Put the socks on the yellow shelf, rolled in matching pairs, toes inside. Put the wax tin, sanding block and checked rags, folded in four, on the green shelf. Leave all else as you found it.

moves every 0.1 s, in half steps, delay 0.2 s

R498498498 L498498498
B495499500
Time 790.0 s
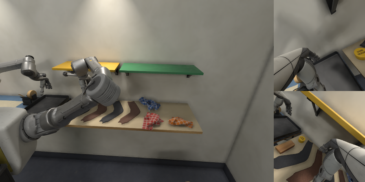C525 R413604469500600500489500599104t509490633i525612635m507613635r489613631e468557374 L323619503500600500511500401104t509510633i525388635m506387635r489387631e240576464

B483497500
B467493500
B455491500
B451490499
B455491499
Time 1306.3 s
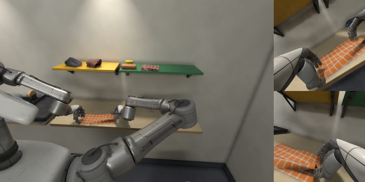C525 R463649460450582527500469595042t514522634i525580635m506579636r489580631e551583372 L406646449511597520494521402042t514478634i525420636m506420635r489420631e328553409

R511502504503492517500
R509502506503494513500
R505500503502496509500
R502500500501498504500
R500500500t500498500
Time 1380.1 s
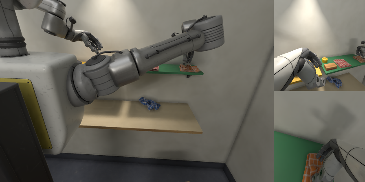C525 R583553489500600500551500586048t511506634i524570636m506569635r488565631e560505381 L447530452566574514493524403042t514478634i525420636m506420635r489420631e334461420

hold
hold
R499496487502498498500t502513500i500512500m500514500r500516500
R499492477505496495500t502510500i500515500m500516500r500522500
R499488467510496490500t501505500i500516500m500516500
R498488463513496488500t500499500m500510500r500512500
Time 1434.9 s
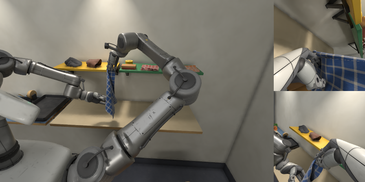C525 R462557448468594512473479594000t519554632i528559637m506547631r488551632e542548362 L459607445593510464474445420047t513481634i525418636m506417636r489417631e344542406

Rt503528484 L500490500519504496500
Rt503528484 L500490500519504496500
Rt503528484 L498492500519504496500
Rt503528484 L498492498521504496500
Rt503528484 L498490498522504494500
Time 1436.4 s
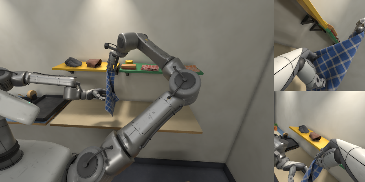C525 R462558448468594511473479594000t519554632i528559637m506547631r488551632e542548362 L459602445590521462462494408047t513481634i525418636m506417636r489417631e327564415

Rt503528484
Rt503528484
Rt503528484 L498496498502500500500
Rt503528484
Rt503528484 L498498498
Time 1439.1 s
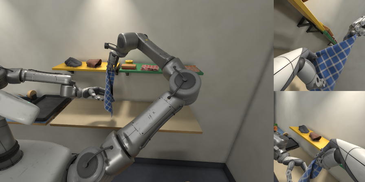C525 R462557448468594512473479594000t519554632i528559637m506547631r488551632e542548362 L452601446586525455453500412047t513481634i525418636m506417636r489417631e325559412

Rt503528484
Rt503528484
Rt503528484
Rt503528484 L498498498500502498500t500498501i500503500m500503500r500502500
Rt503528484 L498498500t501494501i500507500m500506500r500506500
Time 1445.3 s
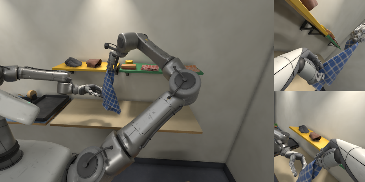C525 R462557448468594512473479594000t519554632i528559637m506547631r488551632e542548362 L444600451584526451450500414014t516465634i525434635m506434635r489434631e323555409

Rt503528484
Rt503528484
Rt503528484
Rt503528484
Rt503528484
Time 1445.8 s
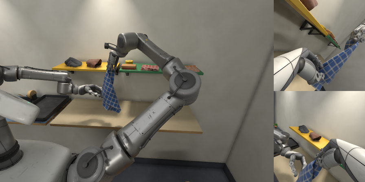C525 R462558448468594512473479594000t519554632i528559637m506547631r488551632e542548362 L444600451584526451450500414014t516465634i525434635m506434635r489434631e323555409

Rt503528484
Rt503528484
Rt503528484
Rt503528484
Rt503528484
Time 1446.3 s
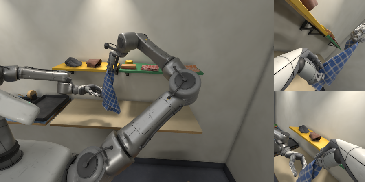C525 R462557448468594512473479594000t519554632i528559637m506547631r488551632e542548362 L444600451584526451450500414014t516465634i525434635m506434635r489434631e323555409

Rt503528484
Rt503528484 L499496496
Rt503528484 L502496492
Rt503528484 L504496489
Rt503528484 L507496487
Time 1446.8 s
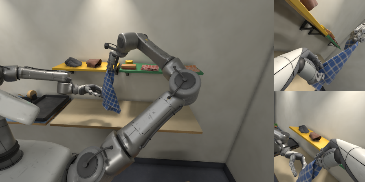C525 R462558449468594511473479594000t519554632i528559637m506547631r488551632e542548362 L444599450584526451450500414014t516465634i525434635m506434635r489434631e323555409

Rt503528484 L507494487
Rt503528484 L505494487
Rt503528484 L504496489
Rt503528484 L502498490
Rt503528484 L501498494
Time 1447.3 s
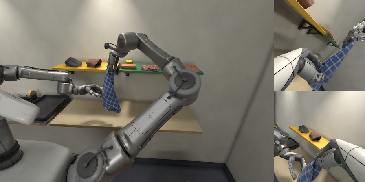C525 R462557448468594512473479594000t519554632i528559637m506547631r488551632e542548362 L446598448584526451450500414014t516465634i525434635m506434635r489434631e324554409

Rt503528484
Rt503528484
Rt503528484
Rt503528484
Rt503528484
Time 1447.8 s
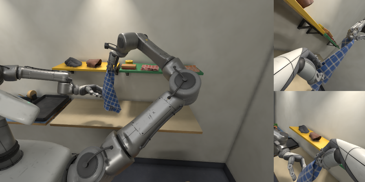C525 R462558448468594511473479594000t519554632i528559637m506547631r488551632e542548362 L447598447584526451450500414014t516465634i525434635m506434635r489434631e324554409

Rt503528484
Rt503528484
Rt503528484
Rt503528484
Rt503528484
Rt503528484
Rt503528484
Rt503528484
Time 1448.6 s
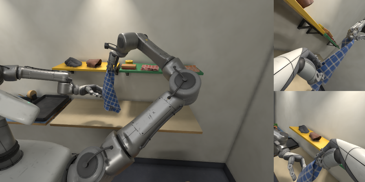C525 R462557448468594512473479594000t519554632i528559637m506547631r488551632e542548362 L447598447584526451450500414014t516465634i525434635m506434635r489434631e324554409

Rt503528484
Rt503528484
Rt503528484 L499498494
Rt503528484 L501498488
Rt503528484 L503498484
Rt503528484 L503498484
Rt503528484 L503498486
Rt503528484
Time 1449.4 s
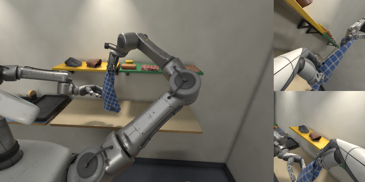C525 R462557448468594511473479594000t519554632i528559637m506547631r488551632e542548362 L447598445584526451450500414014t516465634i525434635m506434635r489434631e323554409

Rt503528484 L499498494
Rt503528484
Rt503528484
Rt503528484
Rt503528484
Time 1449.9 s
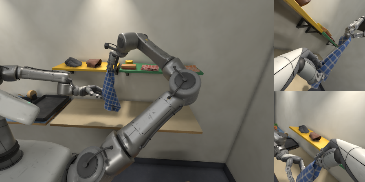C525 R462558448468594511473479594000t519554632i528559637m506547631r488551632e542548362 L448598444584526451450500414014t516465634i525434635m506434635r489434631e323554409

Rt503528484
Rt503528484
Rt503528484
Rt503528484
Rt503528484
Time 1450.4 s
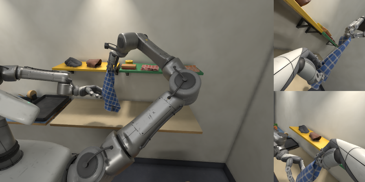C525 R462558448468594511473479594000t519554632i528559637m506547631r488551632e542548362 L448598444584526451450500414014t516465634i525434635m506434635r489434631e323554409

Rt503528484 Lt501496500i500502500m500503500r500504500
Rt503528484 Lt501494500i500504500m500505500r500505500
Rt503528484 Lr500505500
Rt503528484 L498498498t501495500i500504500m500505500r500505500
Rt503528484 Lt501496500i500504500m500505500r500505500
Rt503528484 Lt501496500i500504500m500505500r500505500
Rt503528484 Lt501496500i500504500m500505500r500506500
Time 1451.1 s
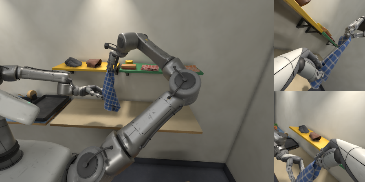C525 R462558448468594511473479594000t519554632i528559637m506547631r488551632e542548362 L448598444584526451450500414004t517459634i525438635m506440635r489439632e323554409

Rt503528484 Lt501495500i500505500m500505500r500506500
Rt503528484 Lt501494500i500505500m500506499
Rt503528484 Li500506499
Rt503528484 Lt501494498i499504499m500504498
Rt503528484 Lt503480493i497511496m500508496
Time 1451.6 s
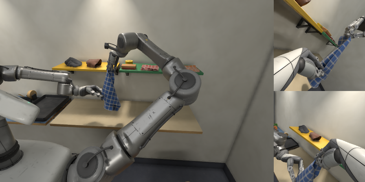C525 R462558448468594511473479594000t519554632i528559637m506547631r488551632e542548362 L448598444584526451450500414000t517457636i525442636m506445637r489448632e323554409

Rt503528484 Lt504466485i495518492m499512494
Rt503528484 Lt506457478i495523489m499514492
Rt503528484 Lt506458479i496523489
Rt503528484 L501498496t505459479
Rt503528484 Lt505461479
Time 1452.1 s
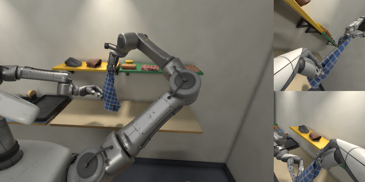C525 R462558448468594511473479594000t519554632i528559637m506547631r488551632e542548362 L448598444584526451450500414000t518455635i522442637m503448635r489449632e323554409

Rt503528484 Lt505462480
Rt503528484 L499500496t505462480
Rt503528484 Lt505462480m503510495
Rt503528484 Lt505462480
Rt503528484 L498498498t505462480
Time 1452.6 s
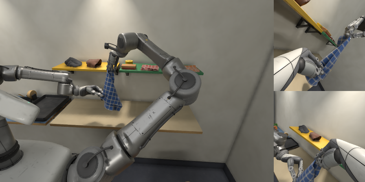C525 R462558448468594512473479594000t519554632i528559637m506547631r488551632e542548362 L448598443584526451450500414000t518453635i526443636m503449635r489450631e323554409

Rt503528484 Lt505462480
Rt503528484 Lt505462480
Rt503528484 Lt505462480
Rt503528484 Lt505462480
Rt503528484 Lt505462480
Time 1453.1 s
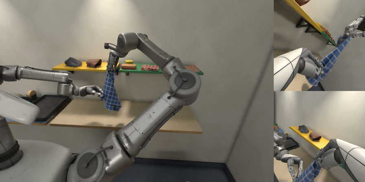C525 R462558448468594512473479594000t519554632i528559637m506547631r488551632e542548362 L448598443584526451450500414000t518453635i526443636m502449635r489450631e323554409

Rt503528484 Lt505462480
Rt503528484 Lt505462480
Rt503528484 Lt505462480
Rt503528484 Lt505462480
Rt503528484 L496498497502496500500t505462480
R499498496t503528484 L495498497502490500500t505462480
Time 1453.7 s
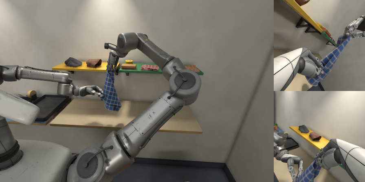C525 R462558448468594512473479594000t519554632i528559637m506547631r488551632e542548362 L448598443584526451450500414000t518453635i526443636m502449635r489450631e323554409

R497500493500502500500t503528484 L491498494502484502500t505462480
R497502493t503528484 L488498491504478503500t505462480
R499502494500504500500t503528484 L488498491504474503500t505462480
R499502494t503528484 L486498491504472503500t505462480
R498502491500504500500t503528484 L486498491503470505500t505462480
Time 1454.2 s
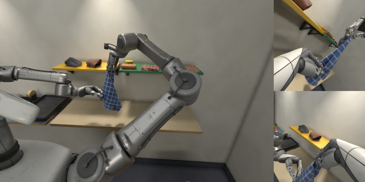C525 R462558448468594512474479594000t519554632i528559637m506547631r488551632e542548361 L447598443589528464462501408000t518453635i526443636m502449635r489450631e317557407

R498504489500504500500t503528484 L484498488503468505500t505462480
R498504489500504498500t503528484 L484498488505468507500t505462480
R500504492500504498500t503528484 L484498490505468507500t505462480
R500506490500504500500t503528484 L484496490503472507500t505463480
R498508489500504500500t503528484 L482498490503476507500t505463480
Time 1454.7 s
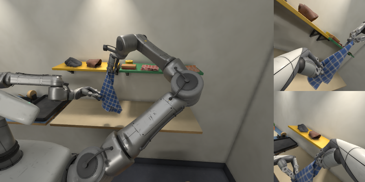C525 R462560446469594513477479595000t519554632i528559637m506547631r488551632e543548359 L444599442594533488486503401000t518452635i526443636m502449635r489450631e311565408

R498508489500504500500t503528484 L481498492504482509500t505463480
R498508489500506500500t503528484 L481496494504488511500t505463480
R496510489500506500500t503528484 L479496493501492513500t505463480
R497514487500506500500t503528484 L477496493503494517500t505463480
R495518487t503528484 L473496492503496523500t505463480
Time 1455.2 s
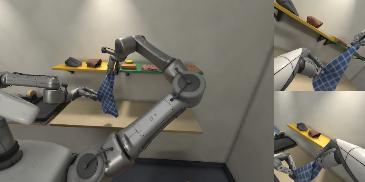C525 R462562444469594514482479596000t519554632i528559637m506547631r488551632e544548357 L438598441591541508506506400000t518452635i526443636m502449635r489450631e311562406

R493520484500506498500t503528484 L470494489502496527500t505463480
R493524484500506498500t503528484 L467494491502494529500t505463480
R491524484500506498500t503528484 L465494491502494531500t505463480
R491528486500506500500t503528484 L467494491502496531500t505463480
R491528486500506498500t503528484 L469494493502496531500t505463480
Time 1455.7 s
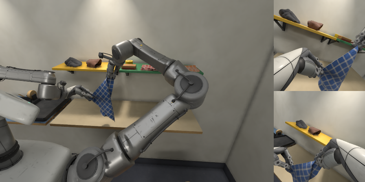C525 R461568441471594516486479597000t519554632i528559637m506547631r488551632e545549355 L430598440579560514510510401000t518452635i526443637m502449635r489450631e310550399

R491530486500506498500t503528484e499496494 L469494493502496531500t505463480
R491530486500506498500t503528484 L471494492502496529500t505463480
R489532485500506498500t503528484 L473494492502498529500t505463480
R486534487500506498500t503528484 L475496495502502529500t505464480
R486540487500506498500t503528484 L475496495502504529500t505464480
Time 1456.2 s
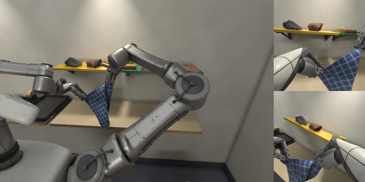C525 R459577438473595518492479597000t519554632i528559637m506547631r488551632e545548354 L421598438559579517510514402000t518451635i526443637m502449635r489450631e311543393

R484542486498506498500t503528484 L475494495504506529500t505464480
R482542486498506498500t503528484 L475494495504508529500t505464480e505482487
R482542488500506498500t503528484 L475494495504510529500t505464480
R484540488500504498500t503528484 L477494493504510528500t505464480
R484538488500504498500t503528484 L481496494503508523500t505464480
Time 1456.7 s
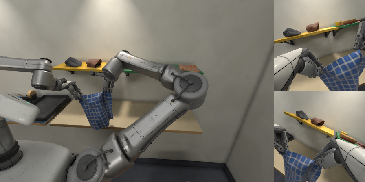C525 R456588435475595519497479598000t519554632i528559637m506547631r488551632e544547356 L414598437537591517501518402000t518451634i526442637m503449635r489450631e311538389

R488532491500504498500t503528484e487490514 L484496497504506519500t504465480
R489524494500504498500t503528484 L487496495503506515500t504465480
R491514494t503528484 L491496496502504511500t504465481
Rt503528484 L495498497501502504500t504465481
Rt503528484 Lt504465481
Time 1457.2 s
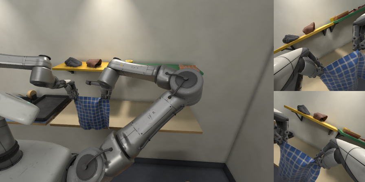C525 R453597433477595521500479598000t519554632i528559637m506547631r488551632e542546359 L409597436521596518490520403000t518450634i526442637m503449635r489450631e312536388

R500498498t503528484 Lt504465481
Rt503528484 Lt504465481
Rt503528484 Lt504465481
Rt503528484 Lt504465481
Rt503528484 Lt504465481
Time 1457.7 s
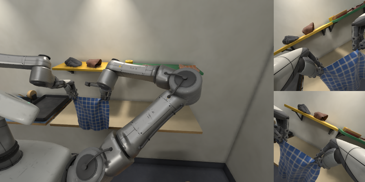C525 R452597433478595521500479598000t519554632i528559637m506547631r488551632e542546359 L409597436520596518490521403000t518450634i526442637m503449635r489450631e312536388

Rt503528484 Lt504465481
Rt503528484 Lt504465481
Rt503528484 Lt504465481
Rt503528484 Lt504465481
Rt503528484 Lt504465481
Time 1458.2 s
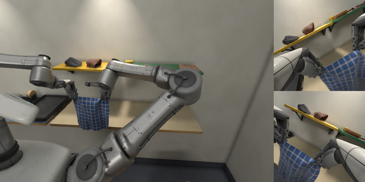C525 R452597433478595520500479598000t519554632i528559637m506547631r488551632e542546359 L409597436520596518490521403000t518450634i526442637m503450635r489450631e312536388

Rt503528484 Lt504465481
Rt503528484 Lt504465481
Rt503528484 Lt504465481
Rt503528484 Lt504465481
Rt503528484 Lt504465481
